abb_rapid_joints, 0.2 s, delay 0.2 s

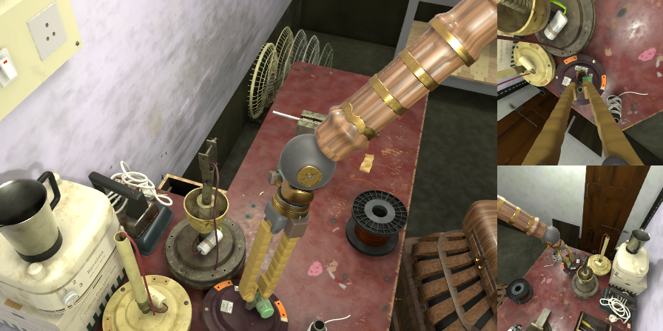R joints -14 24 112 22 27 63, 824 255 127, 25 24 -94, -88 -35 -33, 15. Camera 844 717 999, 0 -68 -73, -100 -1 1
MoveAbsJ [-13.9,24.4,112.3,22.3,27.0,62.6], vmax, fine, tool0;
g_MoveTo 15.4;

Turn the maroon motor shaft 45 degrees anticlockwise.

MoveAbsJ [-13.8,24.3,112.4,22.3,27.1,44.0], vmax, fine, tool0;
g_MoveTo 0.2;
